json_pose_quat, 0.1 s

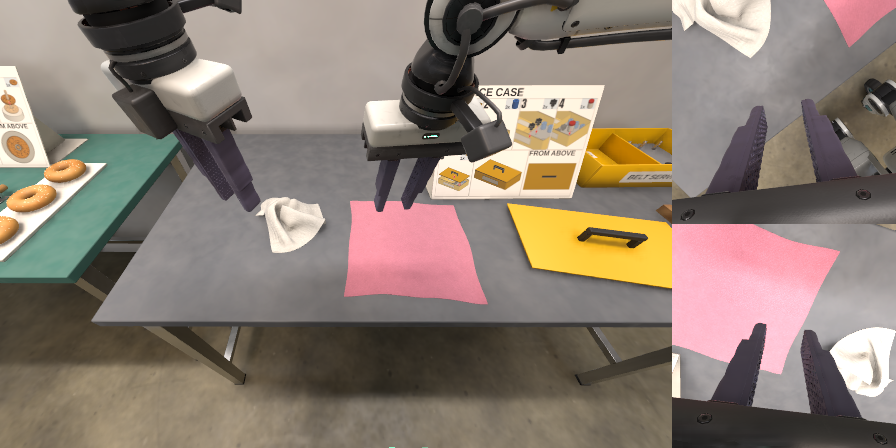R 451 -94 226, 20 3 -98, -12 99 0, 35. L 412 138 274, 11 -8 -99, -51 -86 1, 36. Base. Head 0 48. Camera 149 0 503, 67 0 -74, 0 -100 0
{"right": {"position": [0.451, -0.094, 0.226], "rotation": [0.102, -0.061, 0.993, 0.007], "gripper": 0.035}, "left": {"position": [0.412, 0.138, 0.274], "rotation": [0.024, 0.962, -0.264, 0.066], "gripper": 0.036}, "base": [0.000, 0.000, 0.000], "head": [0.001, 0.836]}

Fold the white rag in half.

{"right": {"position": [0.489, -0.065, 0.203], "rotation": [0.137, -0.078, 0.987, 0.011]}, "left": {"position": [0.428, 0.143, 0.249], "rotation": [0.036, 0.939, -0.332, 0.085], "gripper": 0.031}}
